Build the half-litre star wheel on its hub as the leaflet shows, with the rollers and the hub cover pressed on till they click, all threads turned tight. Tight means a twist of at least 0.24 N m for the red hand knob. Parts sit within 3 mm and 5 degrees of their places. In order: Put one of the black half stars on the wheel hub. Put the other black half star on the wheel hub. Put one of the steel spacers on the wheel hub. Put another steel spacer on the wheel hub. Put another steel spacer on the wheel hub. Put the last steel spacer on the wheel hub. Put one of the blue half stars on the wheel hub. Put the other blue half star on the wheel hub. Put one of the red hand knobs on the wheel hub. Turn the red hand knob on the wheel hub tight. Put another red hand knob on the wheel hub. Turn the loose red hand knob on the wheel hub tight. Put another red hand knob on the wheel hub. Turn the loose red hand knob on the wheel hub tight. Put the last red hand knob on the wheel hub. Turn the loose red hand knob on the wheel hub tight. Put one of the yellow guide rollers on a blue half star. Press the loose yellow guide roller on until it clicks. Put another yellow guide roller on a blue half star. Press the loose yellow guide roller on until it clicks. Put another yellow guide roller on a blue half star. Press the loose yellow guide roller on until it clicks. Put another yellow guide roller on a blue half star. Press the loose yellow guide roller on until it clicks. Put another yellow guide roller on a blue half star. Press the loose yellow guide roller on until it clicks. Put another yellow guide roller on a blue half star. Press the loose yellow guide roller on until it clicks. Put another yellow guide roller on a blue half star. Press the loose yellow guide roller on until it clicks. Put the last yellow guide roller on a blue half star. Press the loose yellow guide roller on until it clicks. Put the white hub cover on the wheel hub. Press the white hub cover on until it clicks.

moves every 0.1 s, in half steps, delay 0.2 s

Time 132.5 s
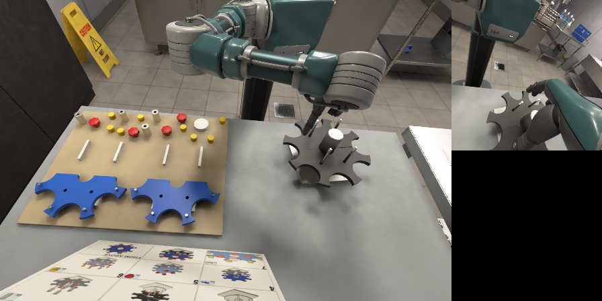C554 R561598351496599511556493582096t515487623i524606624m506607625r490540572l478538570e486563366

Rl501500498
hold
Rl500500498
R503496503
R503488503e500490500
R501476503e500478500
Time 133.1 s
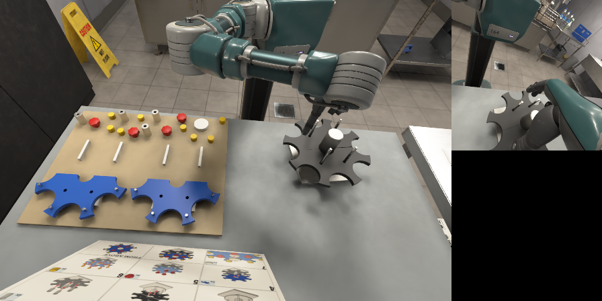C554 R561598351496599511556493582096t515488623i524606624m506607625r490540566l479539560e486563366

R501464503e500466500
R501454503e500462500
R503448503e503456499
R503450503e503456499
